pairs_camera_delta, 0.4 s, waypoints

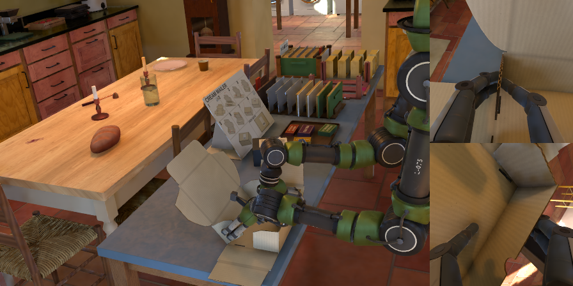R 237 224 1572, 52 68 51, 79 -62 1, 78, tips 0 -48 145, 12 47 146, -12 47 147. L 43 269 1496, -59 59 56, 38 -41 83, 0, tips 0 5 144, 12 -9 147, -12 -9 147. Base. Camera 915, -11 -91 -41

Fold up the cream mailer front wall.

R: position x=+4 y=+10 z=+6 rotation rx=+0.5 ry=+0.6 rz=-2.0 grip=+27 thumb thumb_x=+0 thumb_y=-27 thumb_z=-4 index index_x=+0 index_y=-1 index_z=+0 middle middle_x=+0 middle_y=+0 middle_z=+0 | L: position x=+15 y=+9 z=-3 rotation rx=+6.1 ry=-6.3 rz=+12.4 thumb thumb_x=+0 thumb_y=-26 thumb_z=-17 index index_x=+0 index_y=+24 index_z=-13 middle middle_x=+0 middle_y=+22 middle_z=-12
